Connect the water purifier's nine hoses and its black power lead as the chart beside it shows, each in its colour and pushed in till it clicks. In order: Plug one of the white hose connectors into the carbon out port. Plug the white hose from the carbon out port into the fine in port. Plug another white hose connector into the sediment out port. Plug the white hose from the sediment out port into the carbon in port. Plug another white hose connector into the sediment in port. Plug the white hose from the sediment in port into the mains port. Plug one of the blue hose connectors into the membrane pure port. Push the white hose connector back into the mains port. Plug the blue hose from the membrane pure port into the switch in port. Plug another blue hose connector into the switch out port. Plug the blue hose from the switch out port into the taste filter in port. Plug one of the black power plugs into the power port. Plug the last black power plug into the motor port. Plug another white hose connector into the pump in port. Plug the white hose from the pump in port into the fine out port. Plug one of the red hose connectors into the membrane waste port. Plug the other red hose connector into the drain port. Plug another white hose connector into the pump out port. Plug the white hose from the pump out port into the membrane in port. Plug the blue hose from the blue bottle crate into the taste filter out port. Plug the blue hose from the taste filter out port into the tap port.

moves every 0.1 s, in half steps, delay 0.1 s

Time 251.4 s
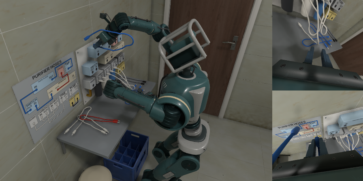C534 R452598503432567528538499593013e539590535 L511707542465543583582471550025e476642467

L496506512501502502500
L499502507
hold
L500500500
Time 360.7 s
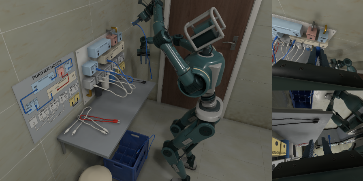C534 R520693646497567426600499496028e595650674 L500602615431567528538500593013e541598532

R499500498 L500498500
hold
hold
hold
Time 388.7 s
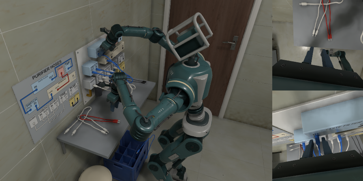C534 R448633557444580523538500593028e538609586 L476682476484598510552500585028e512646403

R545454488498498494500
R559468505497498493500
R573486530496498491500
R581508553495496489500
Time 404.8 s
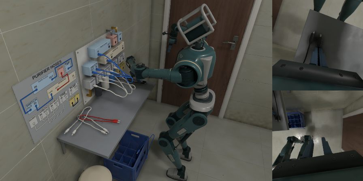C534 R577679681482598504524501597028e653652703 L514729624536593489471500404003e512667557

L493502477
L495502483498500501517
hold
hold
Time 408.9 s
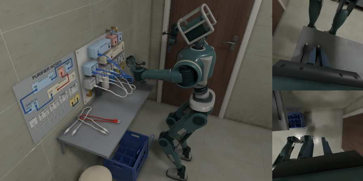C534 R577679681482598504524501597028e653652703 L522722618550585483468500405013e511667555

hold
hold
L501486502499494498500
L502470504501488497500
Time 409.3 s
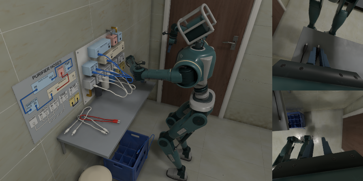C534 R577679681482598504524501597028e653652703 L522721618551584484470500405013e511667554

L502456506500482496500
L505448507500478494500e489478485
L508438508500474494500
L506430510498472494500
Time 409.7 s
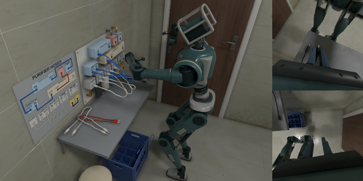C534 R577679681482598504524501597028e653652703 L523710620556583493485501401013e509663551

L507424512500470494500
L507422512500468494500
R492502497498506496500 L506422510500468494500e490466476
R484506494499512492500 L506420510501468493500
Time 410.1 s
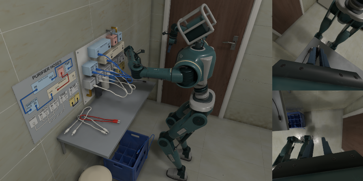C534 R577679681482598504525501597028e652651704 L524693622559580505508500400013e507657546

R478508490497516488500 L505420511501468493500
R472508486496520484500 L505420511501468493500
R465510484495526483500 L505420511501468493500
R462512481492528482500 L503418512503466492500e495462478
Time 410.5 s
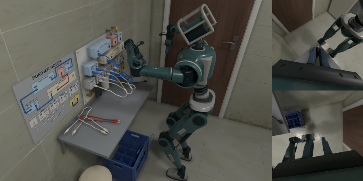C534 R572681679492600503537500593028e644648706 L525678624560578519529500404013e506652542

R461512479490530482500 L503418512504466494500
R458512478490530482500 L505416511504466494500
R458514478488530481500 L504416509504468494500
R458512478488528481500 L502416510504468494500e503458481
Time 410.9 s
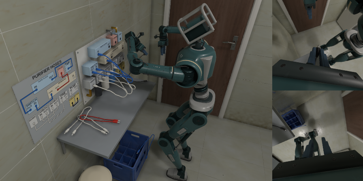C534 R562684673508599494559500581028e625642708 L526658627555574537555501416013e505643536

R460512478487528484500 L500416511504466494500e505454481
R458510477486530486500 L502414510504468494500e507454486
R458510477486530486500 L501414508505470496500e509454490
R458512477483530485500 L500416506503474497500e511454491
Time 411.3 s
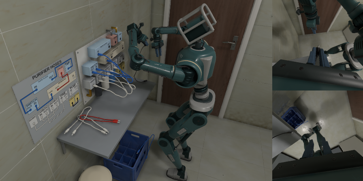C534 R553686669517596480575500566028e613641707 L526640629547571551573500432013e507633533

R457512475482530488500 L498420505503476497500e513456495
R455512475482530488500 L500424504503480497500e514458498
R455510475483528490500 L500430504504482498500e515462500
R453510476481530491500 L499434503504486498500e516462502
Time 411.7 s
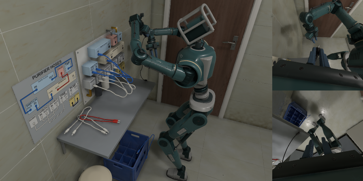C534 R543689663520591463588500548028e604642705 L526624630540569560583500444013e510623532

R455510475479530491500 L499438503504488498500
R453510476480530493500 L499440503502488499500
R452510474481530495500 L501442502502490499500
R452508474479530496500e478512494 L500444500502492499500
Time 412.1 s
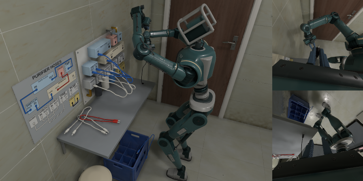C534 R534691659516584448595500530028e599645704 L525612631535568564587500451013e513618533

R451510477479530496500e482512494 L498448501502492499500
R451510477480528498500 L498448501502490499500
R457510479480526500500 L498448501502492499500
R462506481482524499500 L501448502502492499500
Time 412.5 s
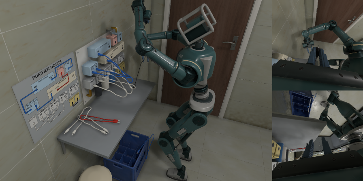C534 R524692654506574433600500509028e595648702 L525601631532567567590501457013e516612536

R470504486487518499500 L501456502502492499500
R478504490492512501500 L500466500
R487502495494508502500 L497476499500496500500
R494502496 L498488501
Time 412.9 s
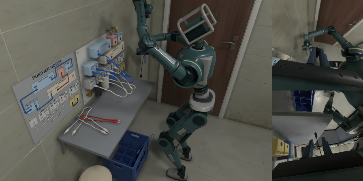C534 R518693651498567426600500497028e593651702 L525591631529567569592500461013e521606539

R497500499
L500500500
R500500500500502500500
hold
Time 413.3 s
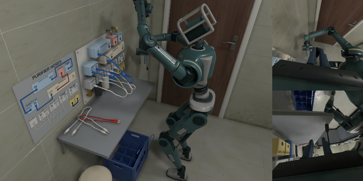C534 R518693651497567426600500496028e593651702 L525591631528567569592500462013e521605539

R501500502
hold
hold
hold
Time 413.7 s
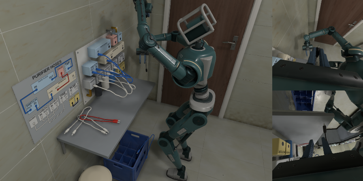C534 R518693651496567426600500495028e594651702 L525591631528567569592500462013e521605539

hold
hold
hold
hold
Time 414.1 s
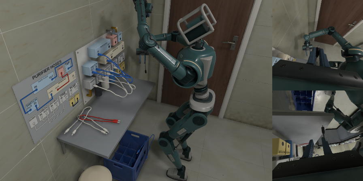C534 R518693651496567426600500495028e594651702 L525591631528567569592500462013e521605539

hold
hold
hold
hold
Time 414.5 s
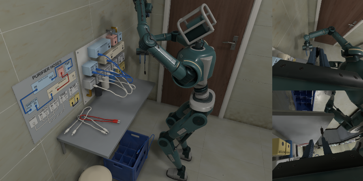C534 R518693651496567426600500495028e594651702 L525591631528567569592500462013e521605539

hold
hold
hold
hold
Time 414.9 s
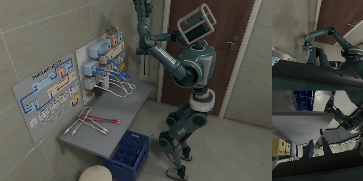C534 R518693651496567426600500495028e594651702 L525591631528567569592500462013e521605539

hold
hold
hold
hold
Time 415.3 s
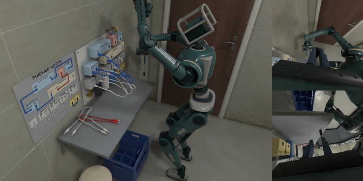C534 R518693651496567426600500495028e594651702 L525591631528567569592500462013e521605539

hold
hold
hold
hold
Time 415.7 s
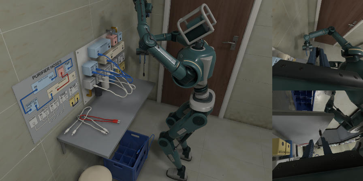C534 R518693651496567426600500495028e594651702 L525591631528567569592500462013e521605539

hold
hold
hold
hold
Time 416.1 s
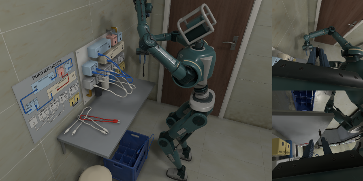C534 R518693651496567426600500495028e594651702 L525591631528567569592500462013e521605539

hold
hold
hold
hold
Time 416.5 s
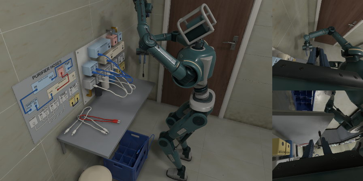C534 R518693651496567426600500495028e594651702 L525591631528567569592500462013e521605539

hold
hold
hold
hold
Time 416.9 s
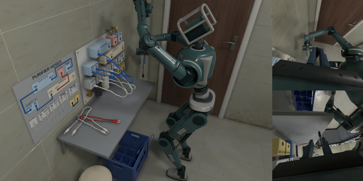C534 R518693651496567426600500495028e594651702 L525591631528567569592500462013e521605539

hold
hold
hold
hold
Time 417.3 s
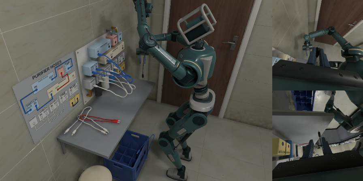C534 R518693651496567426600500495028e594651702 L525591631528567569592500462013e521605539

hold
hold
hold
hold
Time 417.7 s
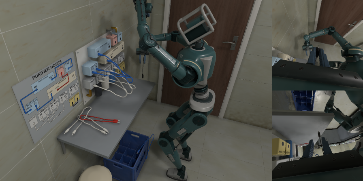C534 R518693651496567426600500495028e594651702 L525591631528567569592500462013e521605539

hold
hold
hold
hold
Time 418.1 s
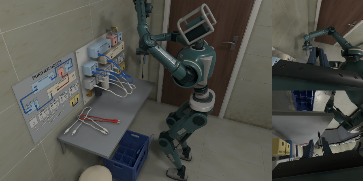C534 R518693651496567426600500495028e594651702 L525591631528567569592500462013e521605539

hold
hold
hold
hold
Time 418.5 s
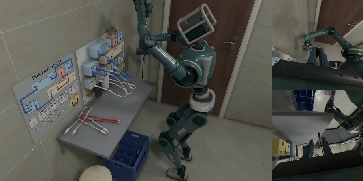C534 R518693651496567426600500495028e594651702 L525591631528567569592500462013e521605539

hold
hold
hold
hold
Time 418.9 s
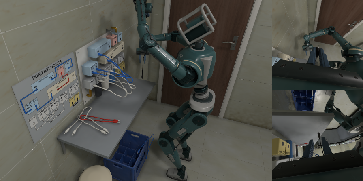C534 R518693651496567426600500495028e594651702 L525591631528567569592500462013e521605539

hold
hold
hold
hold
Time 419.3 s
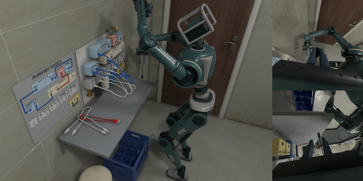C534 R518693651496567426600500495028e594651702 L525591631528567569592500462013e521605539

R502512490
R504526479500502500500
R505540470502504499500
R506548463502504499500
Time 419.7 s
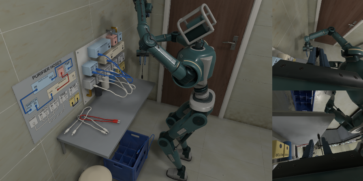C534 R518698647495567426600500494028e594653702 L525591631528567569592500462013e521605539

R507550454502504499500
R506544452e490508496
R502528458500502500500 Le503496497
R499512466500502500500
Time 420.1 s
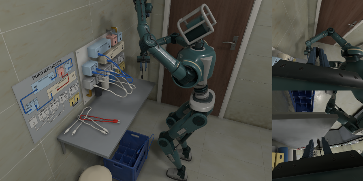C534 R520707638494568427600500492028e593656702 L525591631528567569592500462013e522606539

R499504477
R499502487 L500500500
hold
hold
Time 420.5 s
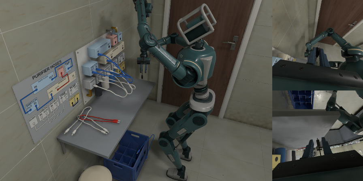C534 R519708634494568427600499491028e591655701 L525591631528567569592500462013e522605539

hold
R496502486498500501500
R492504471
R491504458496500502500
R490504454494502502500
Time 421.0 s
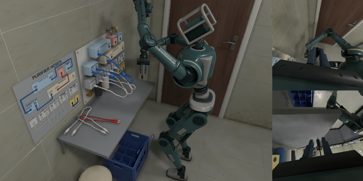C534 R518708630494567426600500491028e588657699 L525591631528567569592500462013e522605539

R492504460
R494502470
R497500482
R501500491
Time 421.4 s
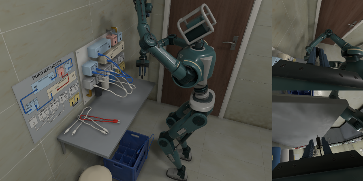C534 R517709623493565425600500490028e586658698 L525591631528567569592500462013e522605539

R501500497
hold
hold
R499502492498500501500
R500504485
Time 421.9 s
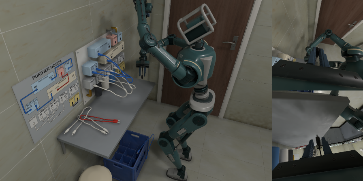C534 R517709621492565424600500490028e585658697 L525591631528567569592500462013e522605539

R501504482497498499500
R500502485
R499500492500500500500
hold
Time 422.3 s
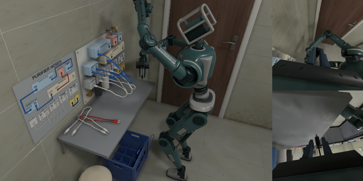C534 R517710618493564423600500491028e584659696 L525591631528567569592500462013e522605539

R500500500
hold
R500500500500500500472
hold
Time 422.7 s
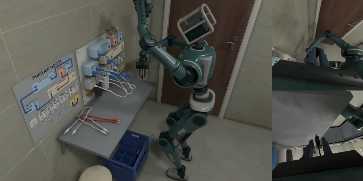C534 R517710618493564424600500491022e584659696 L525591631528567569592500462013e522605539

hold
hold
hold
hold
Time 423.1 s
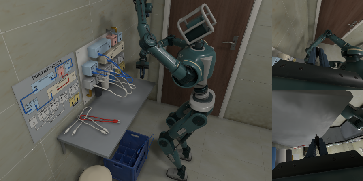C534 R517709618493564424600500491013e584659696 L525591631528567569592500462013e522605539

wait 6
R502498506504496500500
R504494514511490500500
R503490523517484499500
R503488529521480498500 L499504498
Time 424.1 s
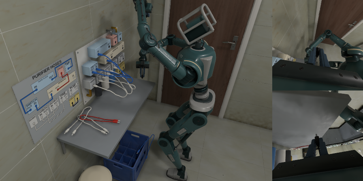C534 R517709620497568427600501496013e582656696 L525591631528567569592500462013e522605539

R505486533524478501500 L495520498500494500500
R504484535527476502500e485458489 L486538497498486501500
R504482540528474504500 L479560496496478502500
R504482540528474504500 L474576494496472500500
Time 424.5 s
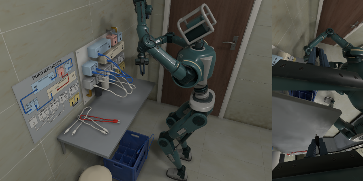C534 R518706627507580441599501513013e579648693 L523596631523567570595501468013e518608533

R505484539528474504500 L469592493494466500500e484524446
R505482539528474506500 L468598492494462500500e490518446
R506480536527474508500 L468602490494462500500e491516452
R506480536526474511500 L468604490494462500500e493514462
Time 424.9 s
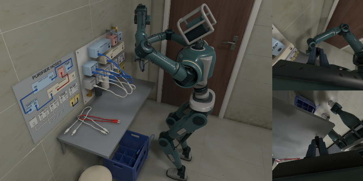C534 R519702635513591461595500532013e578641691 L517617629504570571600500494013e515612522

R507482536526474511500 L466606490491462499500e497510471
R507482538526474511500 L466604490491462499500
R508480536524474512500 L467602488493462499500
R508480536523474514500e516468502 L469604487495462498500
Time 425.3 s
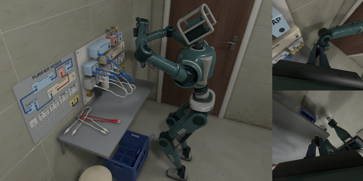C534 R520698642511597479588500547013e578637691 L510637627487574566598500518013e514614518

R508480534522474517500 L469604487495462498500
R509480533522474517500 L469604487492462497500e497502514
R511478532522474517500 L469604487492462497500e496504521
R513478531520474518500 L469604487494460496500e492512527
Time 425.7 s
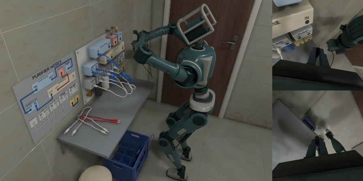C534 R523693650500600499576501565013e585629693 L503662624469578555588500548013e513616519

R514480529518474518500 L469604487496460495500e488520533
R514478529519474520500 L469604487496462495500e486526538
R513478527517474521500 L470606486496462495500e485534543
R515478526516474522500 L469602487496462495500e485540543
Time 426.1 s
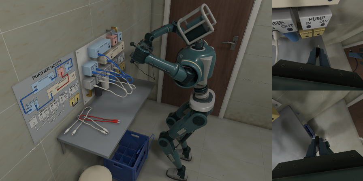C534 R525689656486598511563500577013e591627696 L497682621459580544573500569013e511620525

R517478525516476522500 L459586495496466495500e487540542
R516476524514476522500 L450566506497474497500e491538541
R516476522512474523500 L454542510499484498500e495528530
R517476521511474526500 L463520511499490498500
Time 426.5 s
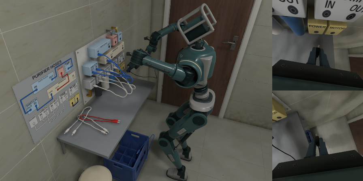C534 R529684662464592518545500589013e606628702 L487702621452583529553500585013e508630535

R517478519510476524500 L475506508
R516482517508480520500 L487502505
R512486512506484515500
R508488510503488512500
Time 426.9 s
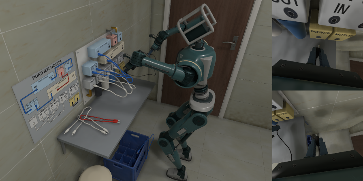C534 R532680665448584517531500595013e617632705 L483703622452583528550500587013e508631536

R504492505501492508500 L500500500
hold
hold
hold
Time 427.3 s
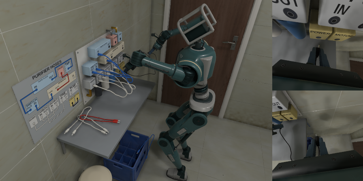C534 R533678666442580515525500597013e623635706 L482703622452583528550500587013e508631536

hold
L497498503500494500500
L493498505500490500500
L493498503500488500500
L493500503499488498500
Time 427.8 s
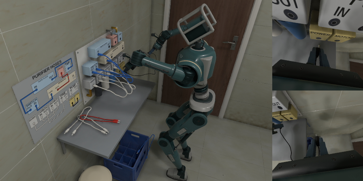C534 R533678667442580515525500597013e623635706 L481703623451583525546500589013e508631539

L491498504499490498500
L489498505500490500500
L485498506502492499500
L485500506
